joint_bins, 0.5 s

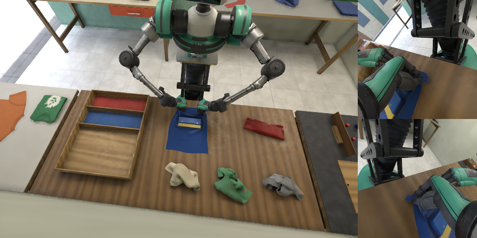R joints 52 44 -77 99 98 -71 -80, 325 -82 15, -6 -1 -100, -57 82 2, 0, tips 14 40 124, 21 50 126, 3 46 125, -12 47 122, -28 49 110. L joints 68 45 -97 99 108 -60 -82, 327 85 15, -5 1 -100, 57 82 -2, 0, tips 13 -42 124, 22 -52 126, 3 -49 125, -12 -47 121, -28 -49 109. Torso joints 313. Base. Camera 931 -22 962, -47 -5 -88, -12 99 1

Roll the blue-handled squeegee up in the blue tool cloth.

130 130 131 130 132 126 134 0 128 128 128 128 128 127 128 128 128 128 128 128 128 128 128 130 130 131 130 132 125 132 0 127 129 128 128 128 128 128 128 128 128 128 128 128 128 128 128 128 128 128
